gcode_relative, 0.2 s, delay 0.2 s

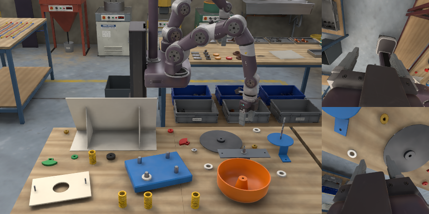R 412 -341 100, 1 2 -100, -80 -60 -2, 60. L 400 301 333, 0 0 -100, 0 -100 0, 94. Base. Camera -109 -1802 914, 5 89 -45, 100 -5 2

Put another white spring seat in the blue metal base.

T1 G91 G1 X27.7 Y20.5 Z-10.9 A-0.3 B0.2 C-0.5 S60.0
T2 G91 G1 X0.1 Y0.5 Z-0.1
